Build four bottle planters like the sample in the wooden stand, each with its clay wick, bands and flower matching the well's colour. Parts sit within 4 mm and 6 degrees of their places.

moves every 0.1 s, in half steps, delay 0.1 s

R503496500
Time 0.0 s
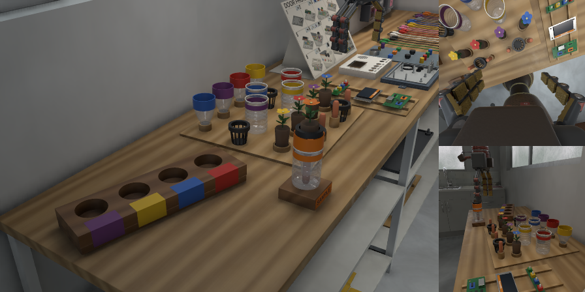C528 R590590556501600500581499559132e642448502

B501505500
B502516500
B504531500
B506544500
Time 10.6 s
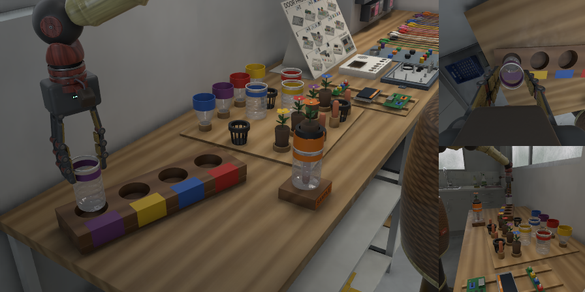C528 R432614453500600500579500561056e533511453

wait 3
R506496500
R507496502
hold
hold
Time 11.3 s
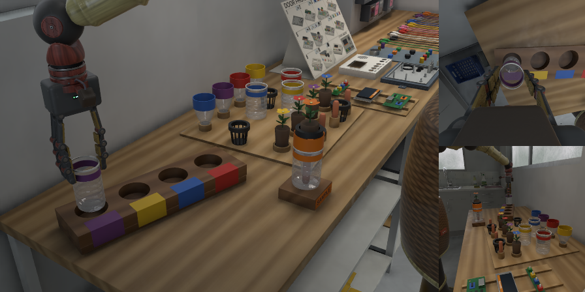C528 R432615453500600500579500561056e533511453

hold
R501496501
R501498504
R500500506
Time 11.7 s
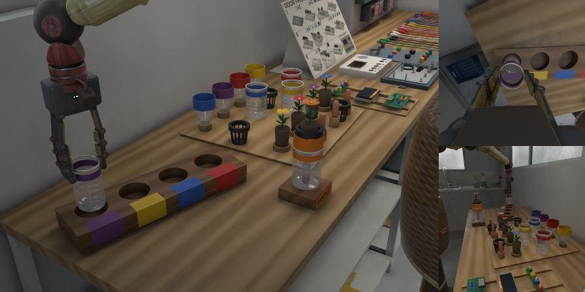C528 R432615453500600500579500561056e533511453

R500502506
R501504504
R504506502
R504508499
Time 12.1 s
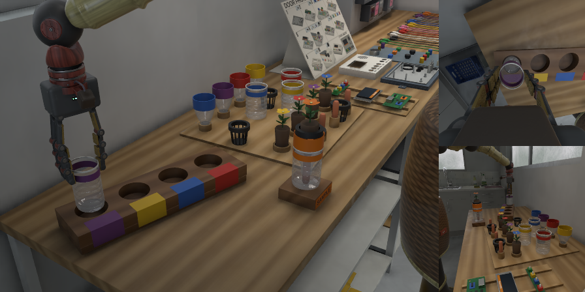C528 R431616454500600500579500561056e532513454

R504508499
R504508499
R506510500
R506514500
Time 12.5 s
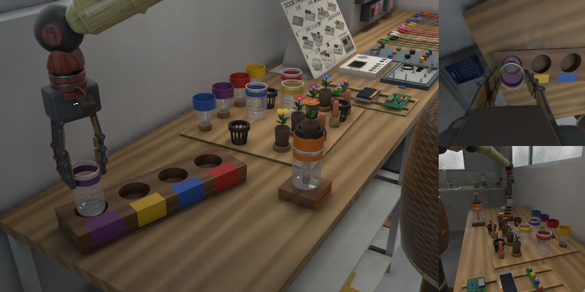C528 R431619454500600500579500561056e532515454

R504518499
R504518499
R504516499501500501520
hold
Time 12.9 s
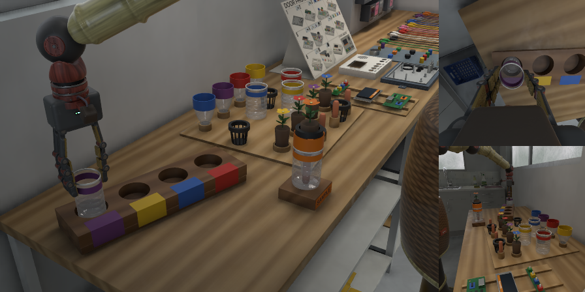C528 R431623454500600500579500561056e531517454

R504500499500500500500
hold
hold
hold
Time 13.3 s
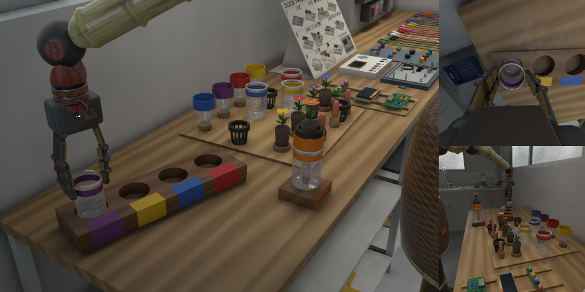C528 R431624454500600500579500561067e531518454

hold
hold
R506492500
R506478500
R506462500
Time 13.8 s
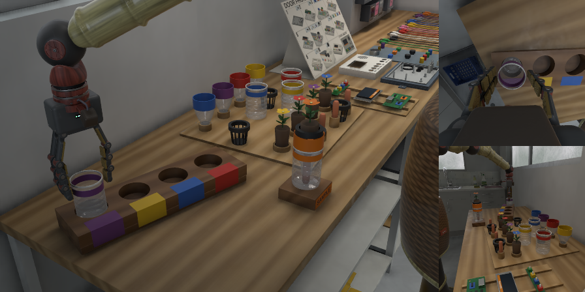C528 R431624454500600500579500561076e531517454

R508452503
R515452511500500500506
R534462532500498500500
R553470554500496500500
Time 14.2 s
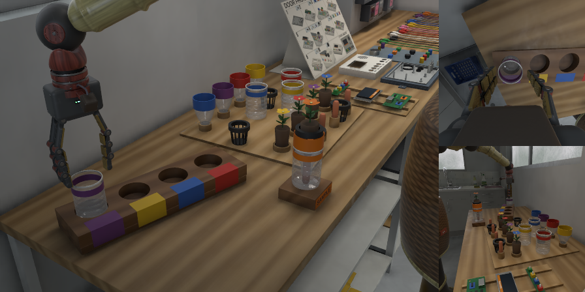C528 R432616455500600500579500561076e533512454

R571480574500494500500
R577484581500494500500
R579492583501494499500
R579496583501494499500
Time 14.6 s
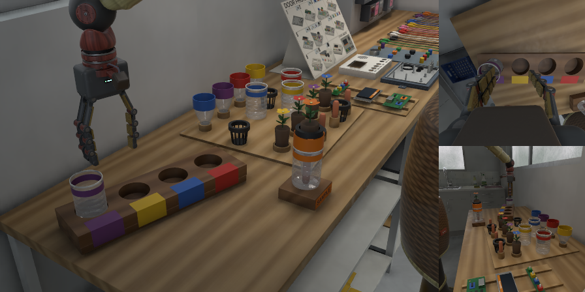C528 R445613469499600500577501564082e541496461

R579498583501494499500
R579496583501494499500
R579494583501494499500
R582494583501494499500
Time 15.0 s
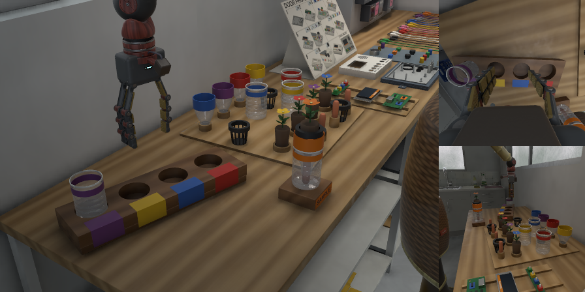C528 R461613487499600500574500567082e549486470

R582496583501494499500
R579496583500494500500
R579498583500494500500
R579496583501494499500
